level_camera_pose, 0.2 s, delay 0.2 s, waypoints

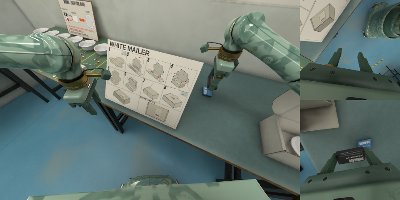R 286 328 358, 2 100 1, 34 -1 94, 79. L -213 332 224, 0 100 0, 5 0 -100, 50. Base. Camera 469, 0 80 60, 100 0 0
R571582339502600501534499594079 L447583306500600500505500400050 B500500500

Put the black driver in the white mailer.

R577583328502600500536500593069
